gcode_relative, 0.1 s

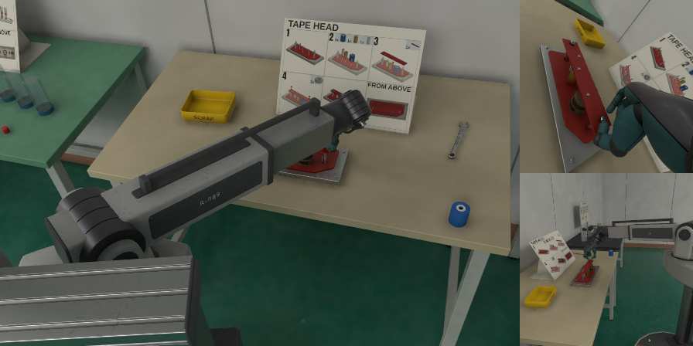R 539 -444 86, -1 1 -100, 94 35 -1, 4, tips 18 30 104, 18 64 104, 6 35 85, -8 30 76, -18 31 67. Base. Camera -508 -346 1058, 70 6 -71, -1 -100 -10

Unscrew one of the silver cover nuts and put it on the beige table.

G91 G1 X-1.0 Y0.7 Z-0.1 A-0.3 B0.4 C-11.8 S4.7
M100 (middle) -0.5 1.2 1.4
